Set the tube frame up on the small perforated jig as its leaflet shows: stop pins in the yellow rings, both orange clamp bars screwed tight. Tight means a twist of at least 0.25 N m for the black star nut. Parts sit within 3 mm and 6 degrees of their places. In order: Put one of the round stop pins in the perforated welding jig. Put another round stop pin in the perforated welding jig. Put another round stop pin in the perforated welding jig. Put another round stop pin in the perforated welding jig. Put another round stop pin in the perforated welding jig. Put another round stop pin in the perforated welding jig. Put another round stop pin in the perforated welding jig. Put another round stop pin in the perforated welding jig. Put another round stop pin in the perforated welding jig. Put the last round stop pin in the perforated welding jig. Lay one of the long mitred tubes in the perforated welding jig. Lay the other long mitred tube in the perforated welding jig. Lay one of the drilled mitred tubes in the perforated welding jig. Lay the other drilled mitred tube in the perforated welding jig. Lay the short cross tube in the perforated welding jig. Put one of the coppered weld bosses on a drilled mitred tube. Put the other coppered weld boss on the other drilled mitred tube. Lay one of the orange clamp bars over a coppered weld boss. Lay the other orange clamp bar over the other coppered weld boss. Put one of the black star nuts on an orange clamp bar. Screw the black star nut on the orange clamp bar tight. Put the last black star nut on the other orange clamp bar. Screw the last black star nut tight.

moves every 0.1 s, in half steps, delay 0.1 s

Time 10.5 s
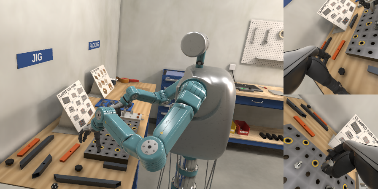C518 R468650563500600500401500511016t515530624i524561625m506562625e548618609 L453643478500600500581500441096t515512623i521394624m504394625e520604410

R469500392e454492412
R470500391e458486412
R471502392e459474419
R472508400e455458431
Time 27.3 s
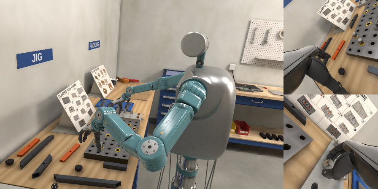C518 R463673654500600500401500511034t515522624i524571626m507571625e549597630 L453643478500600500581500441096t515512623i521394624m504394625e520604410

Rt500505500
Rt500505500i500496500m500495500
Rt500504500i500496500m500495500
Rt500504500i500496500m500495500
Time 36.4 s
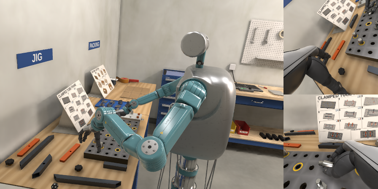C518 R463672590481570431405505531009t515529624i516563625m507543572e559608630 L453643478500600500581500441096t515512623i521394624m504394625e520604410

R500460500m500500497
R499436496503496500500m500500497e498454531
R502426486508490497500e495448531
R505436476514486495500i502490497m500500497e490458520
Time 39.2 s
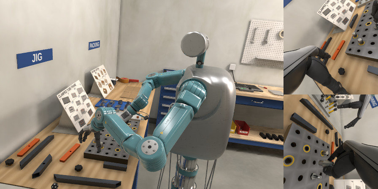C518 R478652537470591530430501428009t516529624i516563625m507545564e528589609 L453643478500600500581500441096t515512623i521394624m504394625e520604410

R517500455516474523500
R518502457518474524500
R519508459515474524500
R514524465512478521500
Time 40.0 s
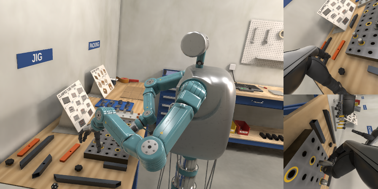C518 R483662522437571532456500410009t516529624i516563625m507545564e526597596 L453643478500600500581500441096t515512623i521394624m504394625e520604410

R501520502
hold
hold
R500500500
R499502498
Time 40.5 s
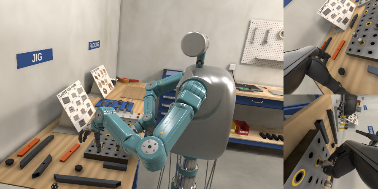C518 R483666522437571531456500410009t516529624i516563625m507545564e529601596 L453643478500600500581500441096t515512623i521394624m504394625e520604410

R499504498
R500508500
R500510500
R502512499
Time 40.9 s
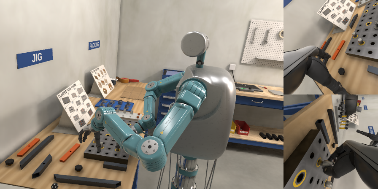C518 R483667522437571531456500410009t516529624i516563625m507545564e529601595 L453643478500600500581500441096t515512623i521394624m504394625e520604410

R502510499
R500510500
R500512500
R500512500
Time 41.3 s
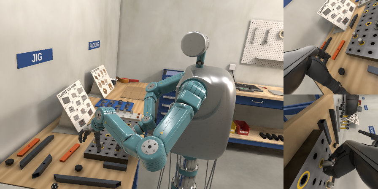C518 R483670522437571531456500410009t516529624i516563625m507545564e530603595 L453643478500600500581500441096t515512623i521394624m504394625e520604410

R500510500
R500506500
hold
hold
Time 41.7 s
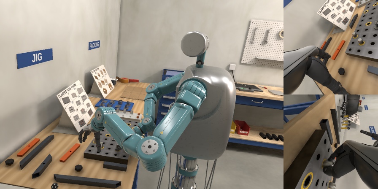C518 R483672522437571531456500410009t516529624i516563625m507545564e530604594 L453643478500600500581500441096t515512623i521394624m504394625e520604410

Rt501509498i501492498m500500499
Rt500504499i500497499
Rt500499500i500501500m500500501
Ri500501500m500500501
R500500500t500498500i500501500
Rt500498500i500502500
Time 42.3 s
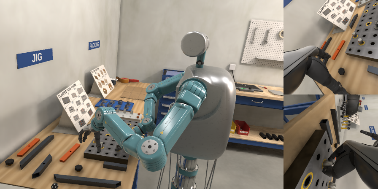C518 R483672522437571531456500410013t516527624i516565625m507545564e530604594 L453643478500600500581500441096t515512623i521394624m504394625e520604410

Rt500496500i500503500
Rt500498500i500503500m500500501
Rt500498500i500503500m500499505
Rm500500506
Rm500500506
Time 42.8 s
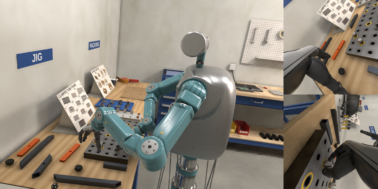C518 R483672522437571531456500410017t516525624i516569625m507544567e530604594 L453643478500600500581500441096t515512623i521394624m504394625e520604410

R500484500m499500505
R500464500m499499504
R500450500t499500500i499500500m500500502e485470511
R500446500m500500501e483466510
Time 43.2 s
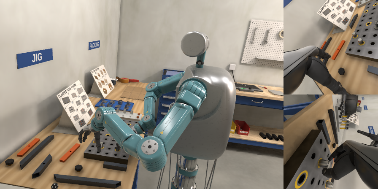C518 R483667522437571531456500410017t516524624i516570625m506543573e530603595 L453643478500600500581500441096t515512623i521394624m504394625e520604410

R498450501m500500501e487472509
R498460501e491478509
R500476500e495486504
Re497496500
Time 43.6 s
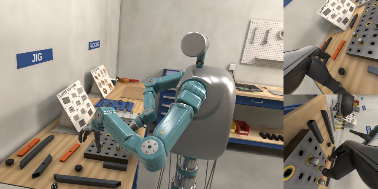C518 R483657522437571531456500410017t515524624i515570625m506543574e527596597 L453643478500600500581500441096t515512623i521394624m504394625e520604410

hold
hold
hold
Rt500497501i500504501m500500503
Rt500488502i500512501m499501515
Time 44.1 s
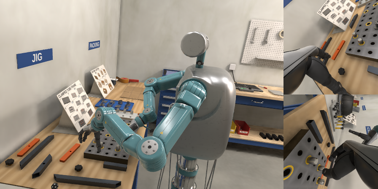C518 R483657522437571531456500410017t515524624i515570626m506543574e526596597 L453643478500600500581500441096t515512623i521394624m504394625e520604410

Rt500476501i503524501m498518538
Rt501473500i506528499m498551546
Rt501476497i506521497m499555533
Ri506512497m502543511
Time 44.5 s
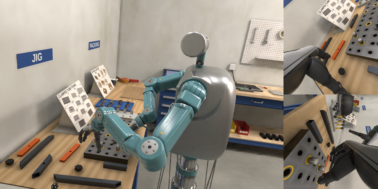C518 R483657522437571531456500410073t515498625i519598626m504575622e526596597 L453643478500600500581500441096t515512623i521394624m504394625e520604410

Rt500493498m503521500
Rm502509499
hold
R500492507498502501500t500510501i500491501m500494500
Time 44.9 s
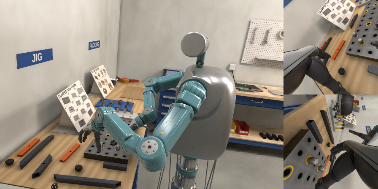C518 R483657522437571531456500410096t515488623i524606624m507606625e526596597 L453643478500600500581500441096t515512623i521394624m504394625e520604410

R501476522499506498500t500515501i500485501m500488500
R503470545496510495500t500515501i500485501m500488500
R502480575495518489500t500513500i500487500m500488500e515478561
R504494598492524486500t500513500i500487500m500488500e527482574
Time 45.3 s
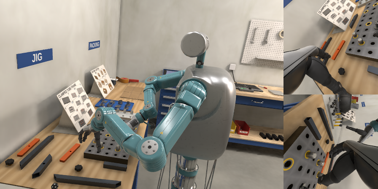C518 R484652529440573533451499413073t516503624i524590625m506594625e527594602 L453643478500600500581500441096t515512623i521394624m504394625e520604410

R505500610489528485500t500514500i500488500m500488500e536482580
R507502611489528485500t500512500i500488500m500488500e542484578
R507502611491528487500t500509500i500495500m500488500e548482579
R505504610489528488500t500502500i500495500m500495500e554482574
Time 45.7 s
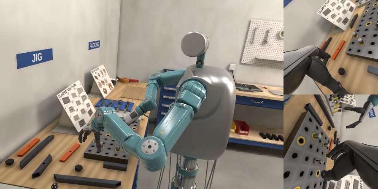C518 R485652549454580537436499423046t515518624i524576625m506581625e534590619 L453643478500600500581500441096t515512623i521394624m504394625e520604410

R504502611486528488500t500502500m500495500e559478571
R507502611486526488500m500499500e563476566
R507504611487526489500t499500500m500498500e565476562
R507504611487528489500t500502500i500498500m500499500
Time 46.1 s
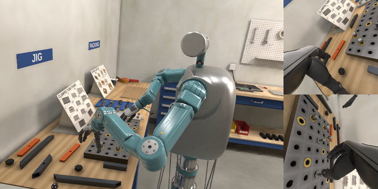C518 R487653576471588537421499439036t515522624i524571625m506573625e547585634 L453643478500600500581500441096t515512623i521394624m504394625e520604410

R505502612486528491500t500506499i500497499m500496499
R505502612486528491500t500501500i500501500m500499500
R506502614484526492500i500501500
R506504614484526492500e558472529
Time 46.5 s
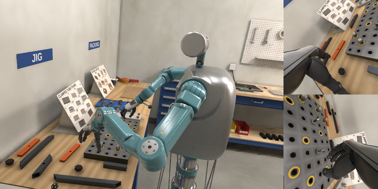C518 R489654600484594532410500456031t515524624i524570625m506571625e561581645 L453643478500600500581500441096t515512623i521394624m504394625e520604410

R508504613485528493500e551474522
R508504613484528495500t500499500e547478518
R508504613484528495500
R509502615483526497500
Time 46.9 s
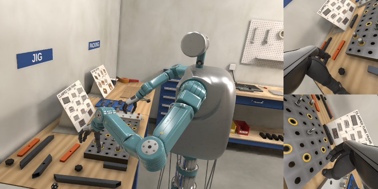C518 R491655621493597523404500473033t515523624i524571625m506571625e573576650 L453643478500600500581500441096t515512623i521394624m504394625e520604410

R509504615483526497500
R506504614483528497500
R508504613484528499500
R510510609484526499500
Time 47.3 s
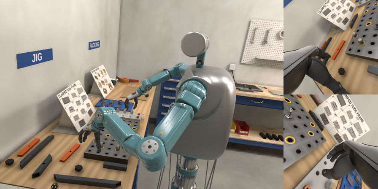C518 R493656645499599511400500493034t515522624i524571625m506571625e579573652 L453643478500600500581500441096t515512623i521394624m504394625e520604410

R507520599486524501500
R505538575488518501500
R503560542494510502500e471532491
R501570514498504501500
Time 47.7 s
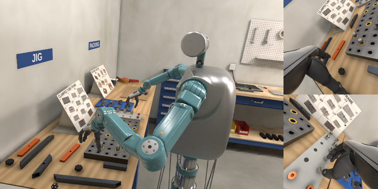C518 R494662666500600500401500510034t515522624i524571625m506571625e578575651 L453643478500600500581500441096t515512623i521394624m504394625e520604410

R500560503
R502542499
R502520499
hold
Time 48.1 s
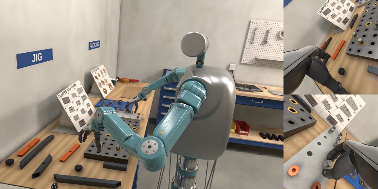C518 R494673666500600500401500511034t515522624i524571625m506571625e574582649 L453643478500600500581500441096t515512623i521394624m504394625e520604410

hold
Rt500503500i500499500m500498500
Rt500505500i500496500m500495500
Rt500505500
Rt500505500i500496500m500495500
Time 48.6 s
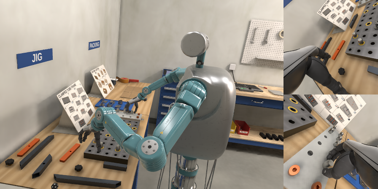C518 R495673666500600500401500511027t515526624i524568625m506568625e574583649 L453643478500600500581500441096t515512623i521394624m504394625e520604410

Rt500504500i500496500m500495500
Rt500504500i500496500m500495500
Rt500502500i500496500m500495500
Rt500499500i500496500m500500499
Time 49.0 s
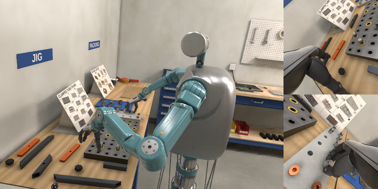C518 R495673666500600500401500511019t515529625i524564625m506563626e574583649 L453643478500600500581500441096t515512623i521394624m504394625e520604410

Ri500495500m500501499
Rt500506499i500499500m500497499
Rt501512497i500499499m500494499
Rt501509498m500495499
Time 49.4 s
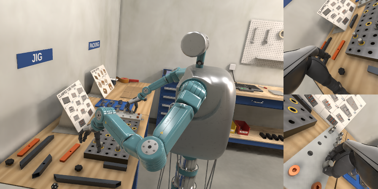C518 R495673666500600500401500511018t515529625i524562626m506563625e574583649 L453643478500600500581500441096t515512623i521394624m504394625e520604410

R498498501t501509498i499498499
R498474501t500509498i499497499m500495498
R499446498t500510498i499496499
R500426490t500511497m499494498
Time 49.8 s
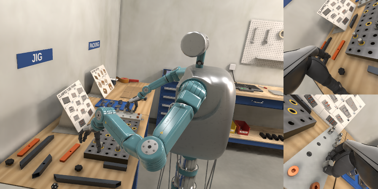C518 R494672666500600500401500511017t516530625i524562625m507563626e574581649 L453643478500600500581500441096t515512623i521394624m504394625e520604410

R500422480t500510497
R501442450t501511496m500493497
R501470416t501512496i499495498m500492497
R501490396499500498500t501513496i499494498e504490502
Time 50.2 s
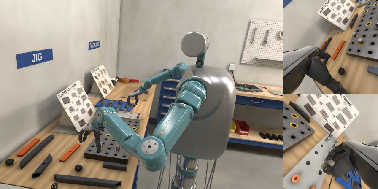C518 R495657659500600500401500511016t515531624i524562625m506563626e580572652 L453643478500600500581500441096t515512623i521394624m504394625e520604410

R499498390e497500500
R499504387e490512497
R501504386e484520495
R501504386e475518493
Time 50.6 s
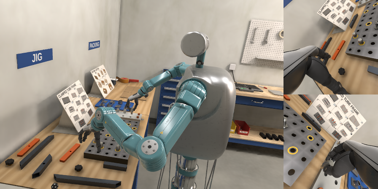C518 R495656635500600500401500511016t515531624i524562625m506562626e580572652 L453643478500600500581500441096t515512623i521394624m504394625e520604410

R499504387e466520490
R499504387e459522488
R501504388e450526482
R502504387e442528475
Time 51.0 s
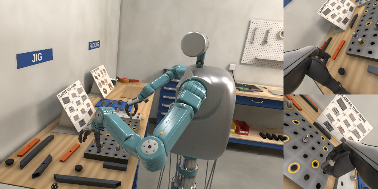C518 R495657611500600500401500511016t515531624i524562625m506562626e573577650 L453643478500600500581500441096t515512623i521394624m504394625e520604410

R501502386e436528470
R501502386e432532460
R502506387e430536454
R501504388e428536446
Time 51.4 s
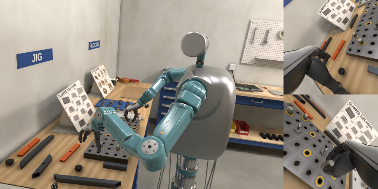C518 R495658587500600500401500512016t515531624i524562625m506562626e560584643 L453643478500600500581500441096t515512623i521394624m504394625e520604410

R501504386e429538436
R499502387e433536428
R502504387e435536421
R501504388e441534415
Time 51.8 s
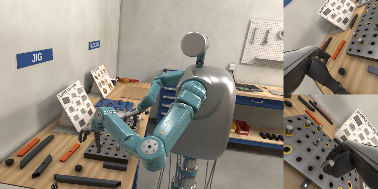C518 R495659563500600500401500512016t515531624i524562625m506562626e545591630 L453643478500600500581500441096t515512623i521394624m504394625e520604410

R501504388t500512497i499495499m500491496e447532410
R499504397e458526412
R501508410e469524419
R501518440e483522443
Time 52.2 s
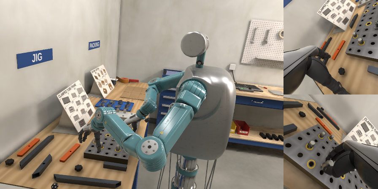C518 R496660542500600500401500512016t515530624i524562625m507562625e533598611 L453643478500600500581500441096t515512623i521394624m504394625e520604410

R502528469e497520468
R500522490
R500508497
hold
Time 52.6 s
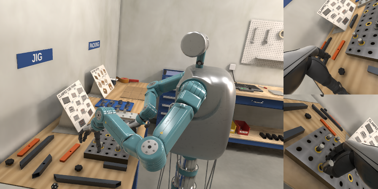C518 R496665534500600500401500511016t515530624i524561625m507562625e531602602 L453643478500600500581500441096t515512623i521394624m504394625e520604410

hold
hold
R500502500501500502500
R500506500502500503500
R500508500
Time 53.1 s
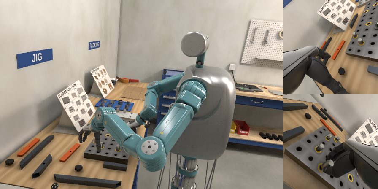C518 R496665534500600500401500511016t515530624i524561625m507562625e532602602 L453643478500600500581500441096t515512623i521394624m504394625e520604410

R500510500
R500510500
R500510500
R500512500
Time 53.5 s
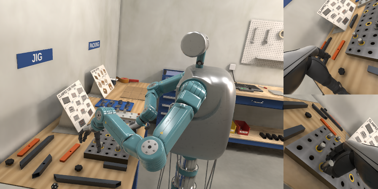C518 R496667534499600501401499511016t515530624i524561625m507562625e532604602 L453643478500600500581500441096t515512623i521394624m504394625e520604410

R500512500
R500510500
R500510500
hold
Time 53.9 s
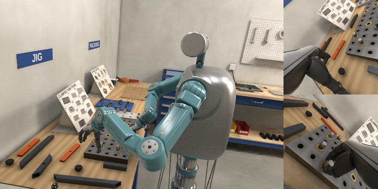C518 R496669534499600501401499511016t515530624i524561625m507562625e533605601 L453643478500600500581500441096t515512623i521394624m504394625e520604410

hold
hold
Rt500507498i500498499m500496498
Rt500501500i500500501m500499500
Rt500499500i500501500m500501500
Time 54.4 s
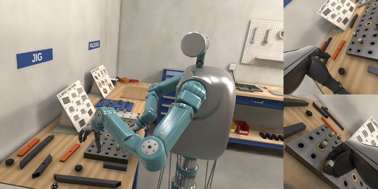C518 R496670534499600501401499511017t515530624i524561625m507562625e533605601 L453643478500600500581500441096t515512623i521394624m504394625e520604410

Rt500498500i500502500m500502500
Rt500498500m500502500
Rt500498500i500503500m500503500
Rt500495500i500506500m500506500
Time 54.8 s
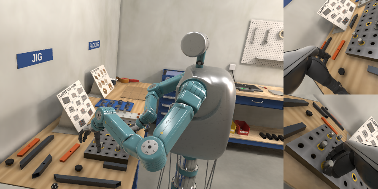C518 R496670534499600501401499511021t515528625i524564625m507564625e533605601 L453643478500600500581500441096t515512623i521394624m504394625e520604410

Rt500496500
Rt500498500
hold
R500486500
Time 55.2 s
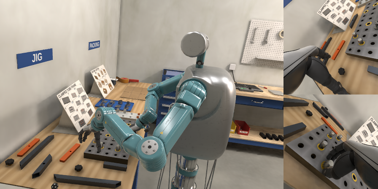C518 R496670534499600501401499511030t515524625i524569625m507570625e533605601 L453643478500600500581500441096t515512623i521394624m504394625e520604410

R500462500
R495446511e489470515
R488450531500502500500e492464530
R478464555500506500500e504468546
